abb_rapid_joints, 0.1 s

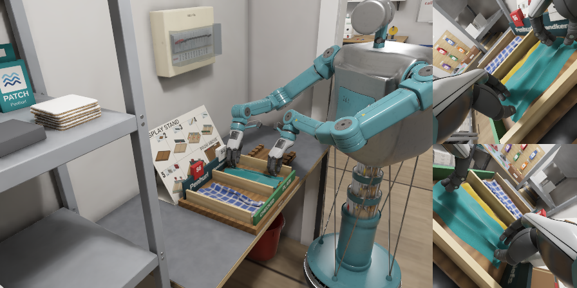R joints 45 30 -41 79 56 -61 -18, 563 -175 71, 0 0 -100, 72 69 0, 23, tips 16 28 124, 21 65 126, 4 66 125. L joints 66 -3 -94 84 29 -103 117, 442 -38 71, 0 0 -100, -86 -50 0, 23, tips 15 -28 125, 21 -66 126, 4 -66 126. Torso joints 352. Base. Camera 1018 993 742, -27 -86 -42, -95 32 -4
T_ROB_R: MoveAbsJ [45.1,29.6,-41.2,79.4,56.2,-60.5,-18.0], vmax, fine, tool0;
T_ROB_R: g_MoveTo 22.6;
T_ROB_R: Set_thumb [15.6,28.1,124.0];
T_ROB_R: Set_index [20.7,65.5,125.5];
T_ROB_R: Set_middle [4.1,65.9,125.3];
T_ROB_L: MoveAbsJ [66.2,-2.6,-93.8,84.1,28.7,-102.8,116.9], vmax, fine, tool0;
T_ROB_L: g_MoveTo 23.4;
T_ROB_L: Set_thumb [15.1,-27.6,124.6];
T_ROB_L: Set_index [21.0,-65.8,125.8];
T_ROB_L: Set_middle [4.0,-66.1,125.7];
Set_torso [352.1];
Set_base [0.0,0.0,0.0];

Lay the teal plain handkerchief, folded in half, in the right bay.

T_ROB_R: MoveAbsJ [46.2,30.1,-40.8,81.0,56.5,-62.7,-16.7], vmax, fine, tool0;
T_ROB_R: g_MoveTo 22.9;
T_ROB_R: Set_thumb [15.5,27.8,124.0];
T_ROB_R: Set_index [20.6,65.6,125.5];
T_ROB_R: Set_middle [4.1,66.0,125.2];
T_ROB_L: MoveAbsJ [67.3,-2.2,-92.4,86.1,29.6,-104.9,116.3], vmax, fine, tool0;
T_ROB_L: g_MoveTo 23.5;
T_ROB_L: Set_thumb [15.0,-27.7,124.6];
T_ROB_L: Set_index [21.1,-65.6,126.0];
T_ROB_L: Set_middle [3.8,-65.4,125.5];
Set_base [0.1,0.0,0.0];
